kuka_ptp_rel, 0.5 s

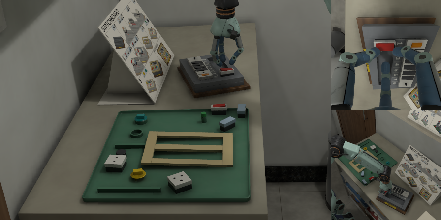R joints 46 29 97 12 47 -41, 361 -365 92, 5 2 -100, 98 -21 4, 28, tips 0 -21 147, 20 12 147, -19 10 147. Torso joints 267. Base. Camera 293 1327 770, 15 -88 -45, -99 -12 -9

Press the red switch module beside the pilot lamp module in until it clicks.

PTP_REL {A1 -0.21, A2 2.01, A3 0.45, A4 0.47, A5 -2.40, A6 -0.49}
GRIP(24.3)
SET_thumb({thumb_x 0.0, thumb_y 0.6, thumb_z 0.1})
SET_index({index_x -3.0, index_y -0.9, index_z 0.3})
SET_middle({middle_x 0.4, middle_y 0.5, middle_z 0.2})
